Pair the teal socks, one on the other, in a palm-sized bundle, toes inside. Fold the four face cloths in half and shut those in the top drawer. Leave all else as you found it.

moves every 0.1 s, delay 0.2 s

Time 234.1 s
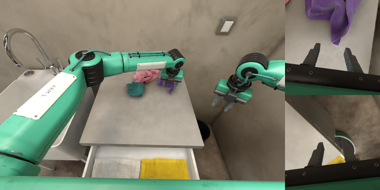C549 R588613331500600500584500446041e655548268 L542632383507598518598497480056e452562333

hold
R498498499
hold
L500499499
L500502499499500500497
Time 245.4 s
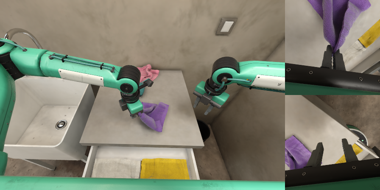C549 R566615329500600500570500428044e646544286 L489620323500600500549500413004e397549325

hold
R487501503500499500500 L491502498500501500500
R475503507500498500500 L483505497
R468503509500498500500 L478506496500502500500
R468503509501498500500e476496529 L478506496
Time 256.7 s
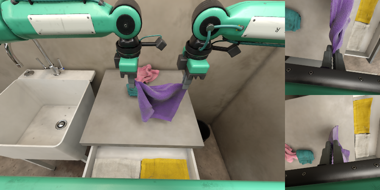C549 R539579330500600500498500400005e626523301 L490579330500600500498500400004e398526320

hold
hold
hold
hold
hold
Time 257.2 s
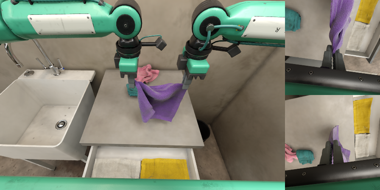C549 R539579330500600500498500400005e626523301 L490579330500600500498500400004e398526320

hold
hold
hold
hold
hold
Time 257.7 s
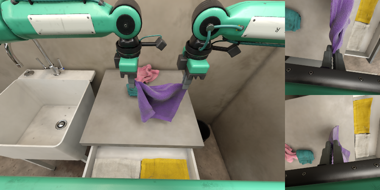C549 R539579330500600500498500400005e626523301 L490579330500600500498500400004e398526320

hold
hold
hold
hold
L499500498500501500500
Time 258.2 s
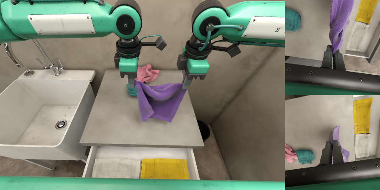C549 R539579330500600500498500400005e626523301 L490579330500600500498500400004e398526320

L499500498501507498500
R500499499 L499499499502514497500
R500499499 L499499499502517496500
L499499499502518496500
R501499499 L499499499502518496500
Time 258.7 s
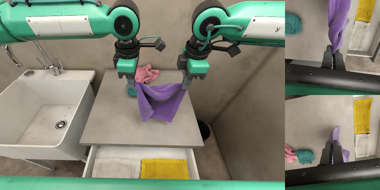C549 R539579330500600500498500400005e626523301 L490579330502600502488502401004e396527320

L499499499502518496500e492507498
R501499498 L500499499502517496500
L500499499502517495500
R501499499 L499500498502517495500
L498500498502518496500
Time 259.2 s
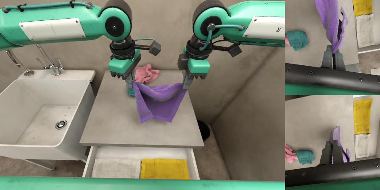C549 R539579330500600500498500400005e627523301 L490579330509600503459507409004e392531319

L499499499503518496500
R501500499 L500499499503517496500
L500499499502517496500e494507498
R501499498 L499499499502517496500
L499499499502517496500
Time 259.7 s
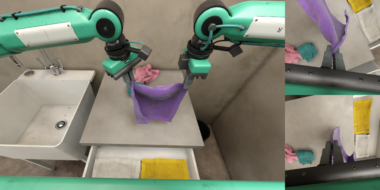C549 R540579330500600500498500400005e627523301 L489579330519598503431516429004e388537318

R500499499 L500499498503518496500
L500499499504517496500
R501499499 L499500499506516495500
L499499499507515495500
L500499498507515495500
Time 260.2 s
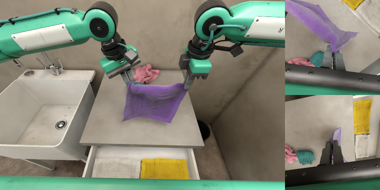C549 R540579330500600500498500400005e628523301 L489579330527596500414524455004e384541317

L500499498507515495500e493508496
L500499499507516495500
L500499499507516495500
L499500499507515495500
R501499499 L499499499507515495500
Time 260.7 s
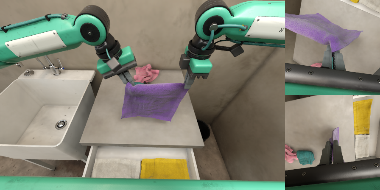C549 R540578330500600500498500400005e628523300 L489579330535594504408535482004e380546315

L499499498507516495500e493509495
L499499498507516496500
L499499498507515496500
R502500499 L499499499507516495500
L499499499507516495500
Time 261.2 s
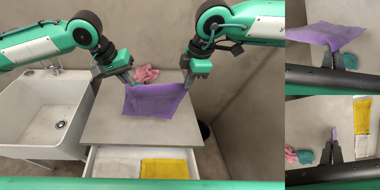C549 R540578330500600500498500400005e628523300 L490578330545589504412544516004e376551313

L498499499507516496500
R502499499 L498499498507516496500e493508495
L498499498507516496500
L498499498506515496500
L497500499504509498500
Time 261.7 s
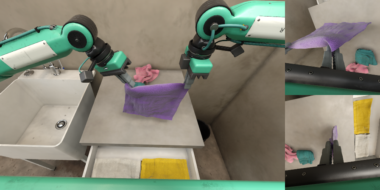C549 R540578330500600500498500400005e628523300 L490579330554584502425547546004e373557310

hold
L497499499500501501500
hold
hold
hold
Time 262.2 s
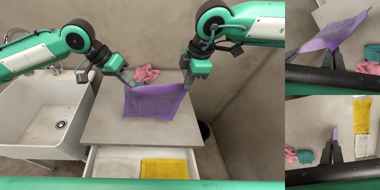C549 R540578330499600500498500400005e628523300 L490579330558581500434547559004e372559309

hold
hold
hold
hold
hold
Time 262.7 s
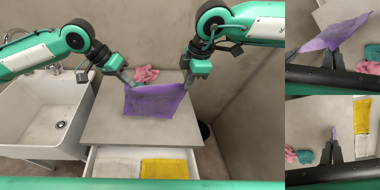C549 R540578330499600500498500400005e628523300 L490579331558581500434547559004e372559309

hold
hold
R502499494498500499500 L502500493
R503499488496500499500 L507500486499501501500
R510500477492500499500 L512500477496502502500
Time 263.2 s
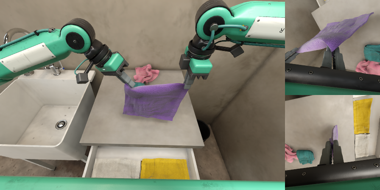C549 R540578330499600500498500400005e628523300 L490579331558581500434547559004e371559309

R517501468489501500500 L516500468493503503500
R521501464488501500500e517508485 L519501463491503503500e518495514
R521501463487500500500e517507484 L519502462491503503500
R521501463487500499500e517508484 L518501463491503502500
R520502465487500499500e517510484 L517502464491503502500
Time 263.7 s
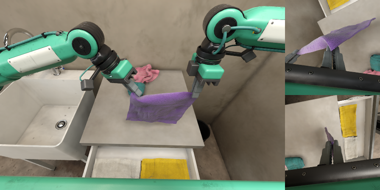C549 R546579317499599486498485401005e634526296 L497579318556582491435551557004e378558314

R516508470490500499500 L513509469493502502500
R512515475493500500500 L510515475495501502500
R510518478494500500500 L507518478497501501500
R510518479495500499500 L507519479498501501500
R510518479495500499500 L507519478497501501500
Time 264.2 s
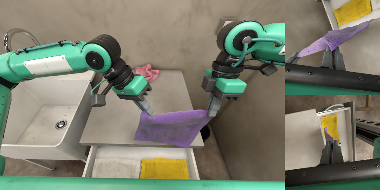C549 R554582302499595468498468405005e642531288 L506582303553582479436555553004e387559321

R509520480495500499500 L506520479497501502500
R506523489 L503523488
R503526498e501510502 L500526498e500514498
R501528502e499510504 L498529503e496515496
R500528503500500500500e499512505 L497529503
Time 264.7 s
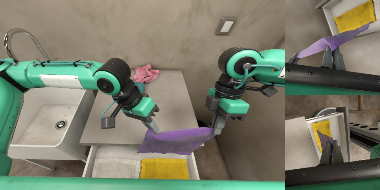C549 R558594293499592460498460408005e646539285 L510594293552582475435556552004e392565323

R500528503e498512506 L498529502
R501527504e498511506 L499527503
R501520511e496508508 L498520510
R501512518 L498512518
R501508522 L498508522
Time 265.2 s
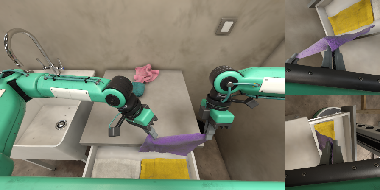C549 R559609295499591460498460409005e646544287 L511610295552582475436556552004e391573321

R501507523 L498507522
R501507523 L499507522
R501508523 L499508522
R501511522 L499510522501497500500
R501514522499500499500e489503514 L499513523501495501500
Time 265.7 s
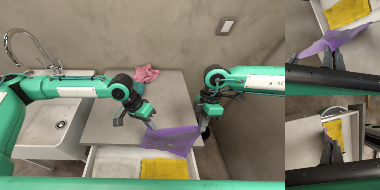C549 R559615306499591459498459409005e643547291 L511615306552582475435556552004e390576320

R501515523 L499515523501494501500
R501515523 L499516522502493501500
R501515522499500500500 L498516522502493501500e499501499
R501515522 L499515523502493501500e499503499
R501516523499499499500 L499515523502493501500e502506499
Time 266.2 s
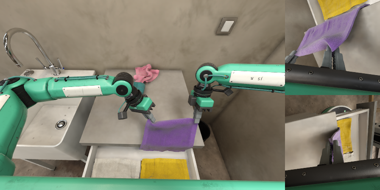C549 R559622318499591458498458409005e638549297 L511622319553583481431555548004e390579319

R501516523499499499500 L499515522502493501500e502504500
R501512522499500500500 L499513522500490502500e502502501
R501510520 L499510520499487502500
R502509520499500499500 L499509519499485502500
R502508519499500499500 L498509519498485502500
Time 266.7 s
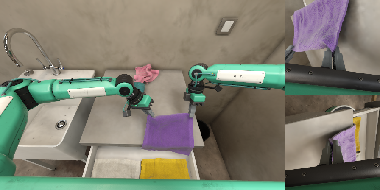C549 R560630331499590456498456410005e633553304 L511630331554584491425553539004e391581319

R501508519 L498509520498485502500
R501508520499500500500 L498508520498485502500
R501508519 L499508520499485503500
R502508518499500500500 L499508519499485502500
R502507516 L498507516498484501500
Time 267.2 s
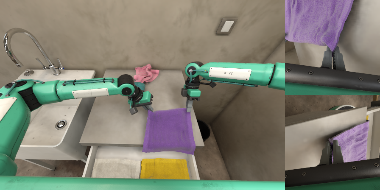C549 R560635341499589455498455411005e627556309 L511635341552585501416551519004e392583319

R501506514499500499500 L498505514497484501500
R501505513499500499500 L498505513497483501500
R501505512499500500500e488504509 L499505512497483500500
R501505512499500500500e487502509 L499505512497483500500
R501504513499500500500 L498504512497483501500
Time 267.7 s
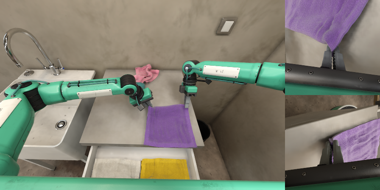C549 R561639351499588452498452412005e622559313 L510639351548587513414549489004e394585320

R501504513499500500500 L498504513497483501500
R501506511 L499506511497485500500
R501502507 L499502507499490500500
hold
hold
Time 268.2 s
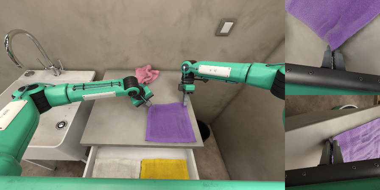C549 R562644358499587451498451413005e616562317 L510644358542588522421547460004e398589320

hold
R499499499499500500500
L500499500499500500500
R500500499502500500510 L499499500499500501510
R500500500506500499504 L498499499498500503504
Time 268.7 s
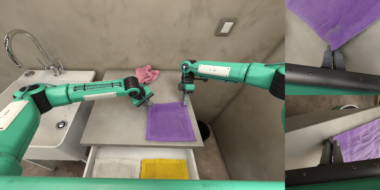C549 R562644359499587450498450413005e616562317 L509644359541588523423547458004e398589320

R500499501508500500506 L498498499497500505500
R500499501509500500500 L498498500497500506506
R500500501510500500507 L498499500497500506513
R499500501510499500500 L498499499497500505500
R499499503509500500500 L495499500497499505500
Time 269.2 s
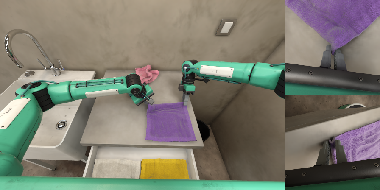C549 R562644359499591458498458409015e619561315 L509644359536591520420542456008e401587322

R499499507509500500500 L492499501496497506500
R500499511509500500500 L490499502496497507500
R500499511509500500500 L490499502496497506500
R500500511509500500500 L490498502496496506500
R499500511510500500500 L490498501495496506500
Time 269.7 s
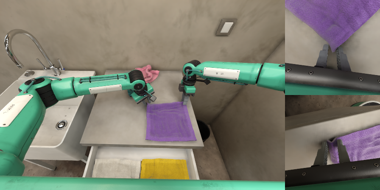C549 R562645363500597476498476403022e623559312 L506644360525596514417528451020e404584324

R499495508508500499506 L490494500496494506507
R500488504506500499500 L492487498496491505500
R499483502504500500511 L494481498497489504506
R499481501503500500500 L495480497497489503500
R499481501503500500506e502490498 L495480497497489503507
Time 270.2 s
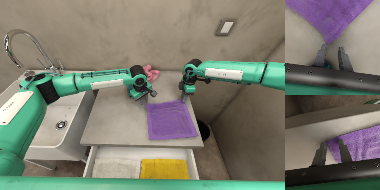C549 R562643368500600491498491400028e624557311 L501641361513599508421515441027e406580326

R499482501503500500500e502490498 L494480497496489504500
R500486501502500500500e501494499 L495484498497491503500
R500493500501500500500e500498500
L499498499
hold
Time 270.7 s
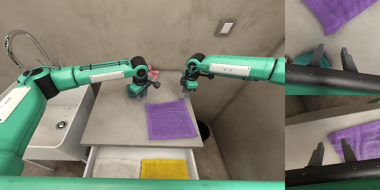C549 R562635369500600496498496400040e626553309 L499633360507600504433507426040e407575327

hold
L499499499
hold
R498498499 L498499500
hold
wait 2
